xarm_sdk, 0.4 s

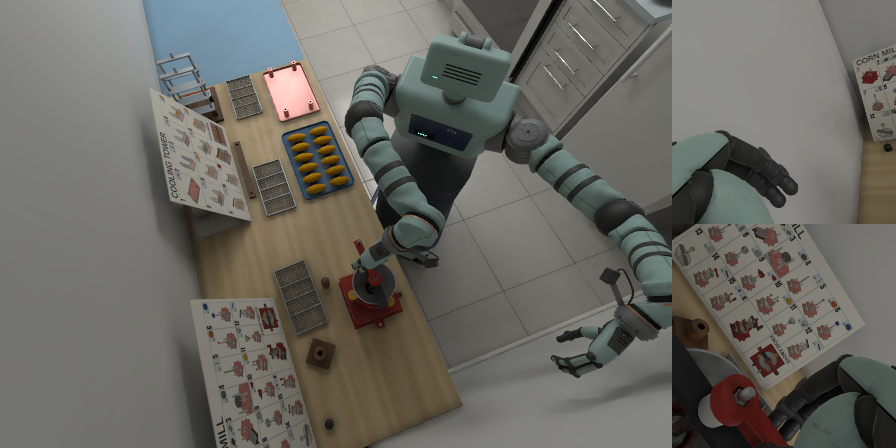R 631 -25 248, -7 -11 -99, 76 -65 2, 12, tips 14 28 104, 17 52 105, 4 53 105. L 658 383 340, 20 -37 -91, -97 8 -24, 32, tips 13 -17 104, 18 -61 105, 4 -62 106. Base. Camera 860 20 1047, -34 -19 -92, -43 90 -3
right.set_servo_cartesian([630.6, -24.8, 247.7, 178.9, 7.3, 49.6])
right.set_gripper_position(131)
right.move_thumb(13.6, 27.6, 103.6)
right.move_index(16.9, 52.4, 105.2)
right.move_middle(3.7, 52.8, 104.7)
left.set_servo_cartesian([657.8, 382.8, 340.0, -164.9, -20.2, -100.2])
left.set_gripper_position(341)
left.move_thumb(12.7, -16.7, 104.5)
left.move_index(17.9, -61.3, 105.3)
left.move_middle(3.5, -62.0, 105.5)
base.move(0.0, 0.0, 0.0)

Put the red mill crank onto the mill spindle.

right.set_servo_cartesian([630.6, -25.4, 246.2, 178.6, 4.9, 49.6])
right.set_gripper_position(0)
right.move_thumb(16.0, 48.6, 95.3)
right.move_index(16.7, 37.1, 99.6)
right.move_middle(4.0, 46.3, 102.2)
left.set_servo_cartesian([657.6, 382.9, 340.1, -165.0, -20.2, -100.2])
left.set_gripper_position(344)
left.move_thumb(12.8, -16.0, 104.5)
base.move(0.2, 0.1, 0.0)
